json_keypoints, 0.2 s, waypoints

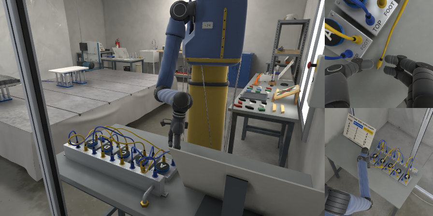R 725 -198 53, 2 -11 -99, -98 -22 0, 24, tips 0 -24 159, 15 22 160, -15 23 160. Base. Camera 1641 -108 605, -93 -15 -34, -16 99 0
{"arm": {"points": [722.4, -184.6, 172.3, 746.9, -192.8, 53.1, 703.9, -202.5, 53.1], "thumb": [0.0, -24.0, 158.8], "index": [15.2, 22.4, 160.3], "middle": [-15.2, 22.5, 160.1]}, "base": [0.0, 0.0, 0.000]}

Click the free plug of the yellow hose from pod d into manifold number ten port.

{"arm": {"points": [702.6, -186.3, 148.5, 739.6, -197.5, 32.8, 696.3, -204.6, 28.0], "thumb": [0.0, -24.7, 159.0], "index": [15.2, 22.2, 160.3], "middle": [-15.2, 22.6, 160.1]}, "base": [0.3, 0.3, -0.001]}
